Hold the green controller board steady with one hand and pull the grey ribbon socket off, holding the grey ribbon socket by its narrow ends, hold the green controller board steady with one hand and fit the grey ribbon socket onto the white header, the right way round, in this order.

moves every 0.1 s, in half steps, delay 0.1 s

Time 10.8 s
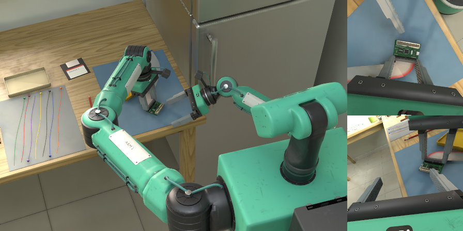C549 R492859563410540482486513598110e619852523 L475865581516598492453500412047e445798495

R487502501 L504498500500512500500
R482504501 L505498502500520500500
R480504502 L505498502501528502500e518498513
R478504501 L505498502501534502500
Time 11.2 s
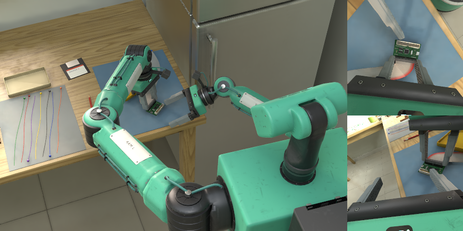C549 R489860563410540482486513598110e615851523 L475865581515598490443500418047e447797496

R478504501 L505498502500536500500
R478506501 L506498503500536500500
R478504501 L508498502500536500500
R480504502 L507498501500534500500
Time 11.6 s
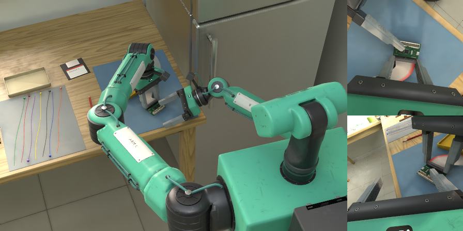C549 R484861564410540482486513598110e610850523 L476865582511599487424501435047e451797499

R485506502 L507498501500532500500
R490508499 L504498500500524500500e518498513
R495508498 L504498500500516500500
R499510498 L503498498501510502500
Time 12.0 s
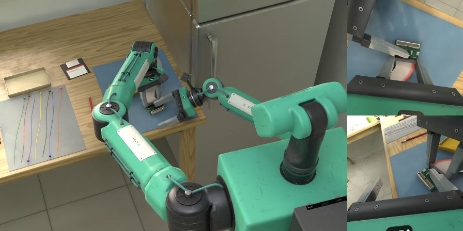C549 R481863564410540482486513598110e607849522 L477865583509598485412501452047e453797500

R501514497
R501518497 L503500498500500500500
R503526496
R503532498
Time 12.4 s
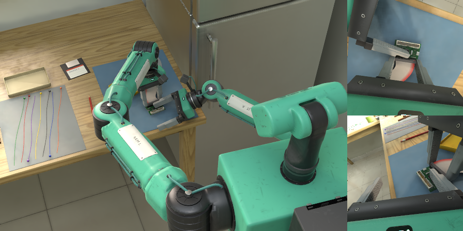C549 R480865564410539483486511598109e607850521 L477865583508599486411501455047e453797500

R503536498
R503536498
hold
hold
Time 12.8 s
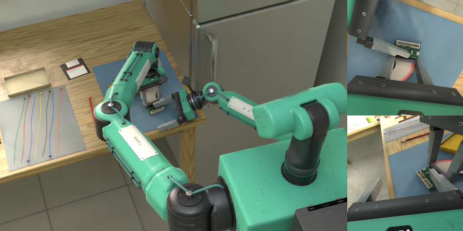C549 R480865564409537484485507599108e607851521 L477865583508599486411501455047e453797500

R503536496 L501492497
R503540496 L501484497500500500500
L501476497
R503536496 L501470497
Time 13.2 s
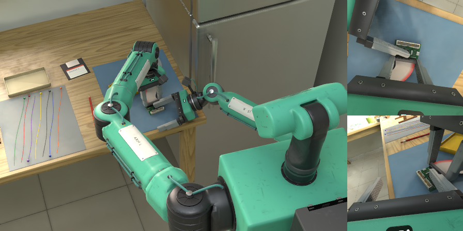C549 R480866564408537484485506599108e607851520 L477865583507599487411501455047e452797500

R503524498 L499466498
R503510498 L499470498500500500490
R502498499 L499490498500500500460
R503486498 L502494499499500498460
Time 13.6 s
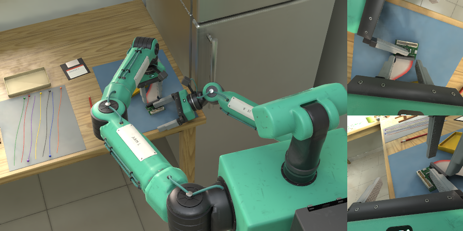C549 R480865564409539483485508599109e607850521 L477860582508599487411501455048e451794499

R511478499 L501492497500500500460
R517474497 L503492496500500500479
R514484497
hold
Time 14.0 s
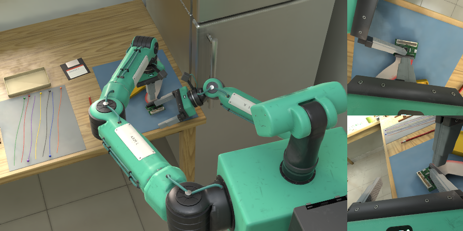C549 R482862564410540482486512598110e609849523 L477859582508599486411501455000e451794499

hold
R496502497 L501498497498500501540
R492506498500498500500 L503498496497498502540
R492510498 L503500496498498501540
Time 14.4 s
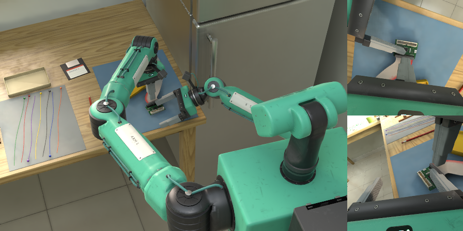C549 R482862564410540482486513598110e608849523 L477859582508599485411501455014e451794500

R495512498 L502504499498500501531
R496514497 L500510500
R499516498 L503514501500500500500
R501522497 L503520501
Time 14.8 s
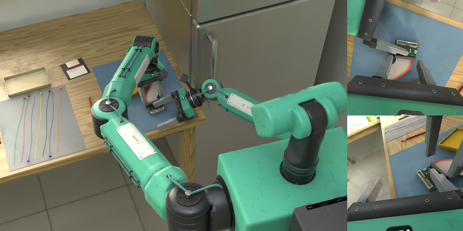C549 R480864564410540481485512598109e606849522 L477861582507598484411500455056e453795500

R503530498 L503522501
R503536498 L501520502
R503540498 L499514503
R503540498
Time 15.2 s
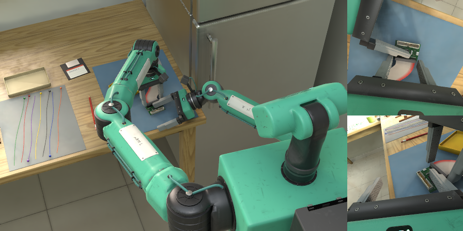C549 R480865564409538483484508598109e606850521 L477865583508599485411500454056e454797501

hold
hold
hold
hold
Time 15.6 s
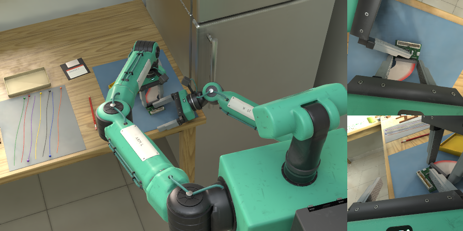C549 R480866564409537483484506599108e606851521 L477866583508599485411500454056e454798501

L498500501
L497502504
L497502504
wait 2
L499500498500500500493
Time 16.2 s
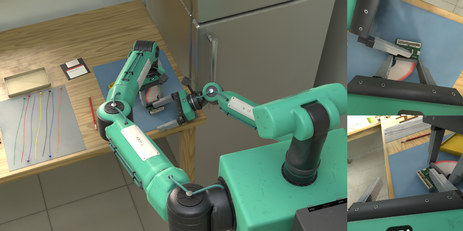C549 R480866564409537483484506599108e606851521 L477866583508599485411500455056e455798501

L498500497
hold
hold
L498504501
L498506501
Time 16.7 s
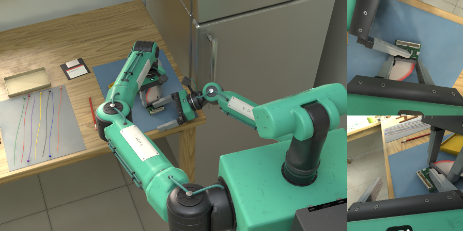C549 R480866564409537483484506599108e606851521 L477866583508599485411500454051e454798501

L499508498
L499508498
hold
hold
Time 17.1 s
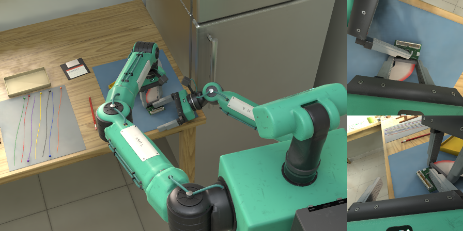C549 R480866564409537483484506599108e606851521 L477867583508599485411500455051e454799501

L498502501
hold
hold
L498498501
L498494501
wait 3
